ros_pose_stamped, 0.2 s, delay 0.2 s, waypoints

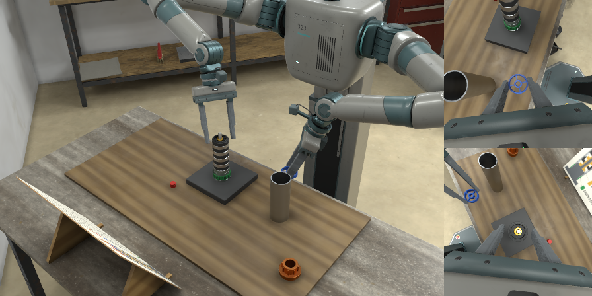R 565 -63 1088, 23 32 -92, 82 -57 0, 71. L 474 141 1002, 17 -35 -92, -90 -44 0, 51. Base. Camera 1461 748 1913, -60 -54 -58, -65 76 -4
right_pose: {position: {x: 0.5650, y: -0.0630, z: 1.0884}, orientation: {x: -0.869, y: -0.453, z: -0.177, w: 0.091}}
right_gripper: {position: 0.0707}
left_pose: {position: {x: 0.4743, y: 0.1410, z: 1.0019}, orientation: {x: 0.832, y: -0.517, z: 0.168, w: 0.106}}
left_gripper: {position: 0.0508}
base: {forward: 0.0000, left: 0.0000, turn_left: 0.000}

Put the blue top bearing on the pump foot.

right_pose: {position: {x: 0.5399, y: -0.1107, z: 1.1184}, orientation: {x: -0.869, y: -0.453, z: -0.177, w: 0.090}}
right_gripper: {position: 0.0657}
left_pose: {position: {x: 0.5110, y: 0.0672, z: 1.0819}, orientation: {x: 0.827, y: -0.525, z: 0.171, w: 0.107}}
left_gripper: {position: 0.0411}
base: {forward: -0.0003, left: 0.0002, turn_left: 0.000}
